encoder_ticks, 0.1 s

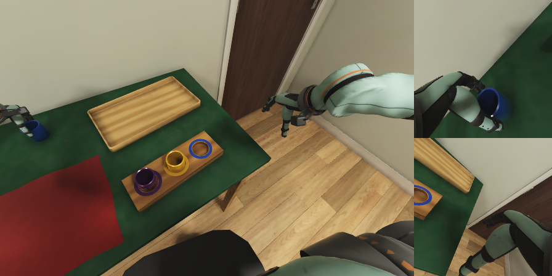R joints -49 105 53 137 82 -62 78, 386 -333 176, 0 0 -100, 100 0 0, 81, tips 13 -10 103, 18 89 104, 3 90 105. L joints 58 48 -31 57 63 -70 47, 686 404 57, 0 0 -100, -97 -26 0, 68, tips 12 1 105, 18 -79 106, 3 -79 106. Torso joints 219. Base. Camera 148 -27 532, 54 -23 -81, -32 -94 5
1494,3241,2656,3612,2979,1338,2938,81,13,-10,103,18,89,104,3,90,105,2713,2599,1696,2691,2765,1249,2580,68,12,1,105,18,-79,106,3,-79,106,219,0,0,2048

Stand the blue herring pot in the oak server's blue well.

1494,3240,2656,3612,2979,1338,2938,81,13,-10,103,18,89,104,3,90,105,2705,2588,1692,2677,2750,1275,2572,68,12,1,105,18,-79,106,3,-79,106,219,0,0,2048
